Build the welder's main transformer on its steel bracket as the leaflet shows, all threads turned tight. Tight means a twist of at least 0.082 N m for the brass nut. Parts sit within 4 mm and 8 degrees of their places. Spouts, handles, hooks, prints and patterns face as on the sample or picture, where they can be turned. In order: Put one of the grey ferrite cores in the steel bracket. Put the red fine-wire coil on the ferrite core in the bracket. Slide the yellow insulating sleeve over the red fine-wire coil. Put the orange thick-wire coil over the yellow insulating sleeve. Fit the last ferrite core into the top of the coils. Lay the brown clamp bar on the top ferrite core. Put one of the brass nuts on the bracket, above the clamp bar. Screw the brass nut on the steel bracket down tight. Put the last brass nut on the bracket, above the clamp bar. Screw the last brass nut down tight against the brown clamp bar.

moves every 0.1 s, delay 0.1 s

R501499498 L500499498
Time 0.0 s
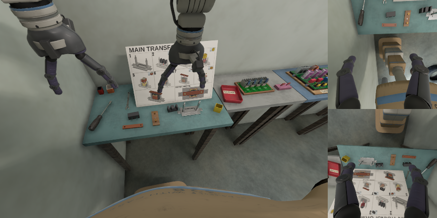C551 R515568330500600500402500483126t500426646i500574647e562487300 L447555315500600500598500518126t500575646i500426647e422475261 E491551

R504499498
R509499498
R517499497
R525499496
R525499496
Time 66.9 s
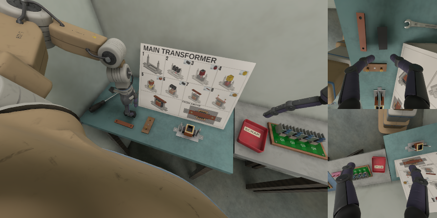C555 R587568287500600500416500554126t500426646i500574647e601487234 L459629343501600502524498597036t500527646i500474647e414531339 E534555

L482504505499500501500
L491504502
L498501501
L500500499
hold
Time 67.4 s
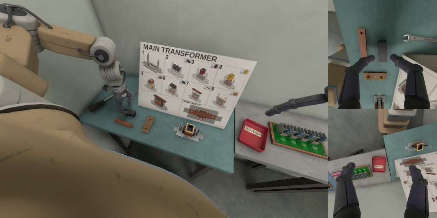C555 R587566287500600500416500554126t500426646i500574647e601486233 L452630345500600500524500597036t500527646i500474647e407533335 E534555

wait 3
L501499499
L501499500
hold
L500499499
L500499499
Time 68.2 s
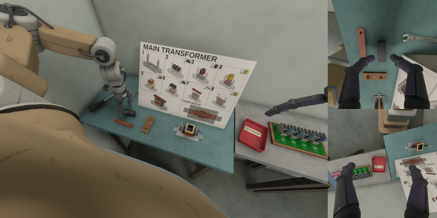C555 R587566287500600500416500554126t500426646i500574647e600486233 L452631346500600500524500597036t500527646i500474647e407533336 E534555

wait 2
L500502498
L499507498
L499512498
L500513498500499500500
L500511498
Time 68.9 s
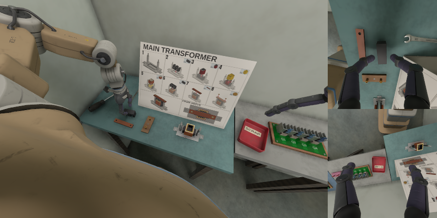C555 R587566287500600500416500554126t500426646i500574647e600486233 L452634346500600500524500597036t500527646i500474647e407535336 E534555

R500499498 L500507498500500500500
L500503498
hold
hold
Lt500494500i500505500
hold
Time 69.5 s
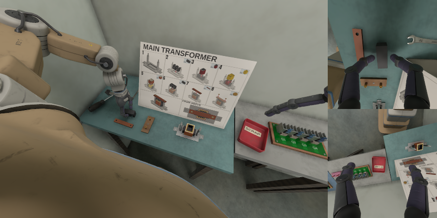C555 R586566287500600500416500554126t500426646i500574647e600486233 L451638346500600500523500597036t500527646i500474647e409536337 E534555

Lt500494500i500505500
Lt500494500i500505500
Lt500494500i500505500
Lt500499500i500502500
Lt500489495i500518493
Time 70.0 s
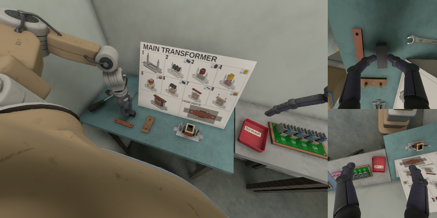C555 R587566287500600500416500554126t500426646i500574647e600486233 L452638346500600500523500597023t500519647i500479647e409536337 E534555

Lt500478489i500534483
Lt500469482i500544472
Lt500470483i500543473
Li500543473
hold
